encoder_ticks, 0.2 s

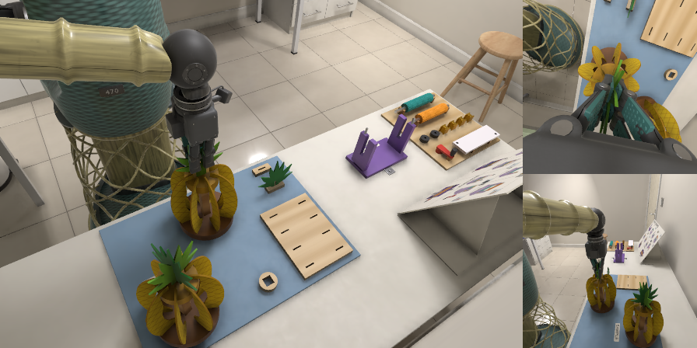R joints 122 16 77 111 117 77 -11, 552 142 211, 0 -1 -100, 98 18 0, 3. Torso joints 531. Camera 1047 52 760, -59 27 -76, 36 93 5
3431,2225,2924,3314,3383,2921,1921,3,531

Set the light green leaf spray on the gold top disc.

3429,2225,2922,3315,3381,2919,1921,0,531
